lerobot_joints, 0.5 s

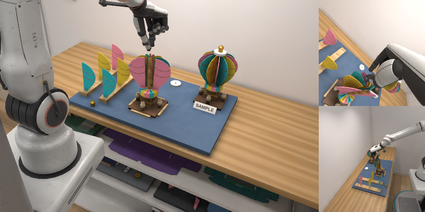R joints 10 -3 119 -19 27 -5, 608 -109 1138, 5 -18 -98, 99 -9 6, 2, tips 21 49 176, 22 84 178, 9 62 105, -14 57 93, -30 56 84. Torso joints 589. Base. Camera -405 -441 1613, 78 21 -59, 30 -95 5
{"j1.pos": 10.1, "j2.pos": -2.8, "j3.pos": 118.8, "j4.pos": -19.3, "j5.pos": 26.7, "j6.pos": -5.1, "grip.pos": 2, "thumb_x.pos": 21.4, "thumb_y.pos": 49.1, "thumb_z.pos": 176.4, "index_x.pos": 22.4, "index_y.pos": 83.8, "index_z.pos": 178.1, "middle_x.pos": 9.0, "middle_y.pos": 62.0, "middle_z.pos": 105.2, "ring_x.pos": -14.0, "ring_y.pos": 57.4, "ring_z.pos": 93.0, "little_x.pos": -30.0, "little_y.pos": 55.6, "little_z.pos": 84.2, "t1.pos": 588.9, "forward.pos": 0.0, "left.pos": 0.0, "turn_left.pos": 0.0}

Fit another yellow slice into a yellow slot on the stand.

{"j1.pos": -5.8, "j2.pos": 3.6, "j3.pos": 121.2, "j4.pos": -60.9, "j5.pos": 30.4, "j6.pos": 47.6, "grip.pos": 2, "thumb_x.pos": 21.5, "thumb_y.pos": 48.7, "thumb_z.pos": 176.4, "index_x.pos": 22.8, "index_y.pos": 83.7, "index_z.pos": 178.2, "middle_x.pos": 8.9, "middle_y.pos": 62.1, "middle_z.pos": 104.9, "ring_x.pos": -14.0, "ring_y.pos": 57.4, "ring_z.pos": 93.7, "little_x.pos": -29.7, "little_y.pos": 55.7, "little_z.pos": 84.0, "t1.pos": 588.9, "forward.pos": -0.1, "left.pos": -0.2, "turn_left.pos": 0.0}
